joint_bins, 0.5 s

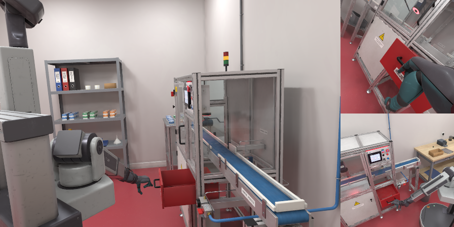R joints -34 58 129 -74 -38 103, 647 264 692, 32 -4 -95, 91 -25 32, 47, tips 15 2 122, 15 92 122, 6 36 87, -9 32 78, -18 32 70. Torso joints 671. Camera -377 -820 1397, 77 63 -13, 63 -78 -5

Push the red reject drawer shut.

142 129 133 123 139 124 128 128 128 128 128 128 128 128 128 128 128 128 128 128 128 128 128
